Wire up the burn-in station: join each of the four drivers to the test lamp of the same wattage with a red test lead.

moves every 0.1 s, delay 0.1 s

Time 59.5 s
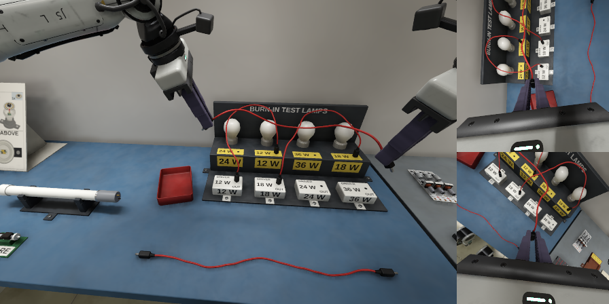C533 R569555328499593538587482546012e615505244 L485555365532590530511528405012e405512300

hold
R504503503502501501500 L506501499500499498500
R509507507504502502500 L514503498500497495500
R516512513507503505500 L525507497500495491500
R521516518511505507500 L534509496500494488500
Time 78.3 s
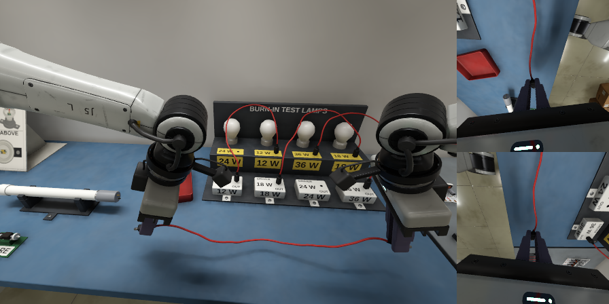C533 R578590310535594502518491598012e608512259 L456590318461592510512516402012e412508301

R498479513507506510500e509495486 L517480511511488491500
R497487514507506510500 L520487514511489491500
R497491515508507511500 L522490515511489491500
R497492516508507511500 L523492514511488491500
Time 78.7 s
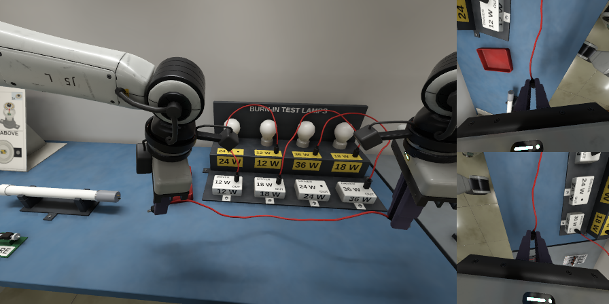C533 R577581316518598511532484593012e613511251 L465581325472594521535530411012e411503297

R498492516508506510500 L523492514511488491500
R497491516508506510500 L522491515511489491500
R497491516508506511500 L522491515511489491500
R497491516507506511500 L522491515512489491500
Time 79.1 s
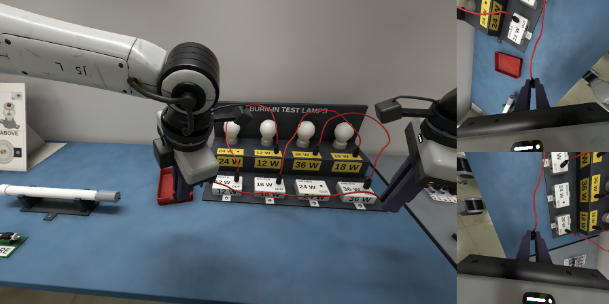C533 R575577323503598522544479587012e617514248 L475578331480593532555538426012e416500298

R497491516507507511500 L523491515512489491500
R497491516508507511500 L522491515511489491500e515492499
R497491516508506511500 L522491514511489491500
R498494516508506510500 L522491514511488491500
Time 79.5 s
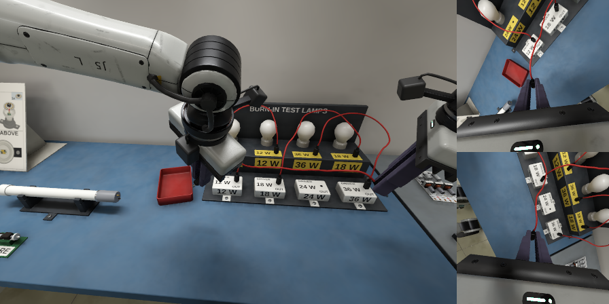C533 R574573330489594533556478580012e620517245 L485574338485588545572541444012e422497297

R498496516508506510500 L523493514511488491500
R497500516507506511500 L523495514511489491500
R497502516507506511500 L523495514511489491500
R497504516508507510500 L524496514511489491500
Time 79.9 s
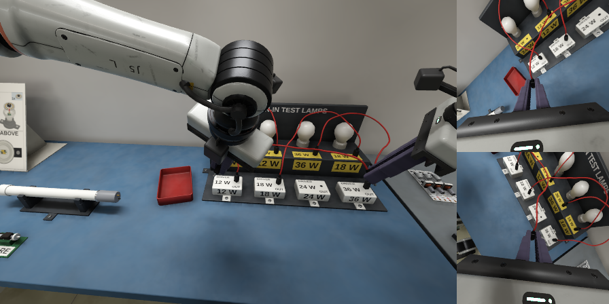C533 R573573338478587544567480572012e623521242 L495571344488581557586538465012e431496298

R497504515508507510500 L524496513512489491500
R497504515508506511500e505508493 L523495513512489491500
R498503516508506511500 L523495513511489491500
R498503516507506511500 L523496513511489491500
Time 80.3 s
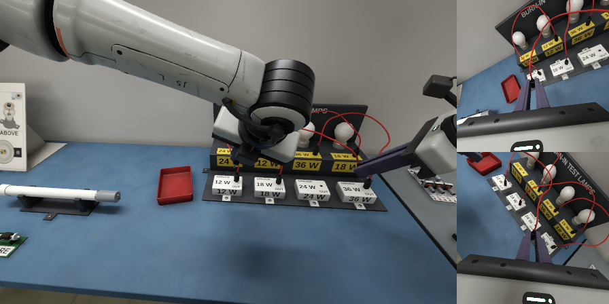C533 R571574345470577557577484562012e625525239 L506569350487572568595529487012e443496298

R497504515507506511500 L523496514511489491500
R498504515508506510500 L520497516511489492500
R497504515507506509500 L515498520510490492500e526506498
R496506515506505508500 L507502528509491493500
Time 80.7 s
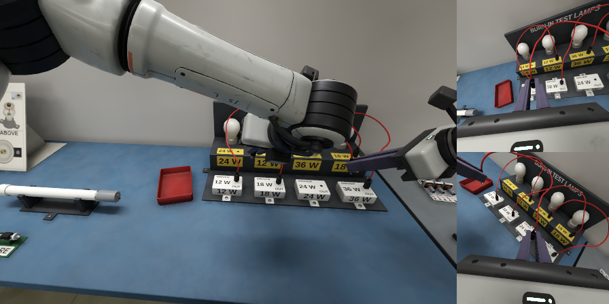C533 R570576351465566566583490554012e627529238 L513567356483563576598519506012e453498298

R495509514505504507500 L498506536508492494500
R494510513505504507500 L492509543507494494500
R493511513504504506500 L489510547506495495500
R493512513504504505500 L486511548506494495500
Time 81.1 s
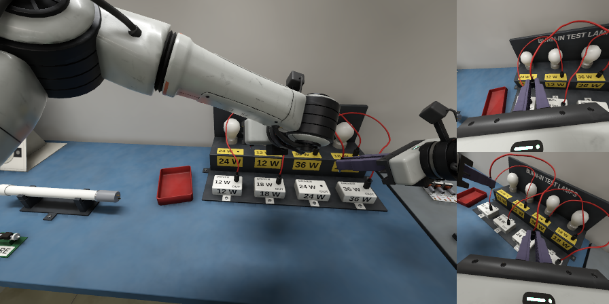C533 R568580357463557573588495548012e627532240 L512570373479556580598509519012e458504301

R494513513504503505500 L487513545506495495500
R495516511503502504500 L489517537505496497500
R496519510502502503500 L492520529504497498500e501527510
R497520507 L496520518e499524509
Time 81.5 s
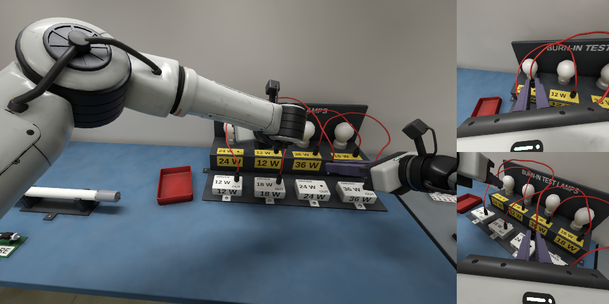C533 R565587363462550578590500544012e625537245 L506578393476551583596501528012e459518307

R497517504501500501500 L497517508e499514505
R500510501 L499510502
R500504500 L500505500
R500501500
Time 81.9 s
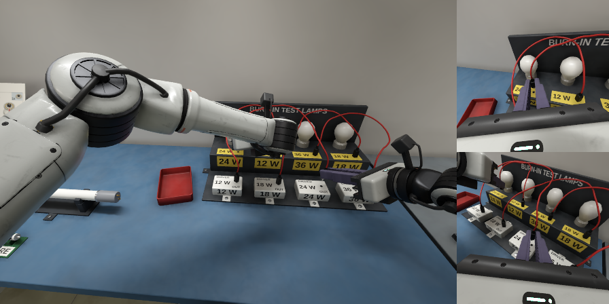C533 R564593364462549578590500544012e624540247 L506584395476550583596501528012e460522308

hold
hold
hold
hold
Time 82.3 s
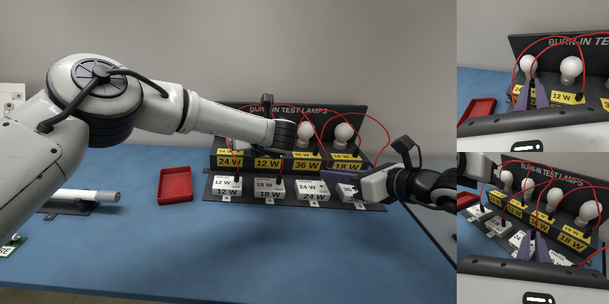C533 R564593364462549578590500544012e624540247 L506584395476550583596501527012e460522308

hold
hold
hold
R501502500 L499502500
R501505500499500500500 L498505500500500499500
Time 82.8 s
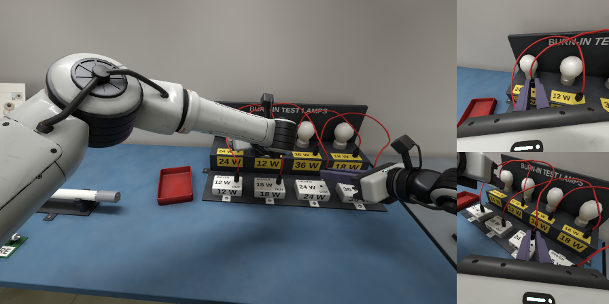C533 R564593364462549578590500544012e624541247 L506584395476550583596501528012e459522308

R502509500 L498509500
R502510501 L498510500499500500500
R501510501 L498510499
R500509500 L499509499
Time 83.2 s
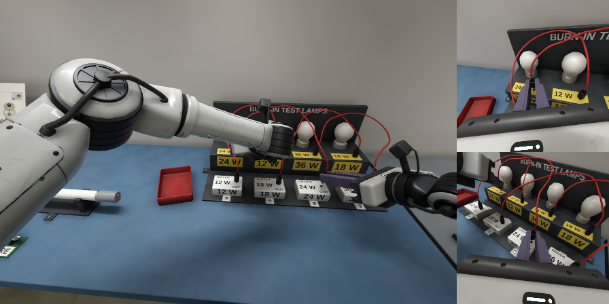C533 R565597364462550578590500544012e624542247 L505588395476551583596500528012e459524309

R500509500 L500509500
R500507500 L500508500e499508502
R500507500499501499500 L500508500e497510503
R500508501 L500509500e497510503
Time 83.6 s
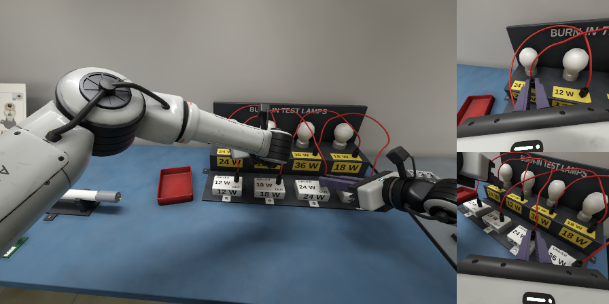C533 R565599364462549578590500544012e624544248 L505590395476550583596500528012e459526310

R500508500499500500500
hold
L500508500
hold
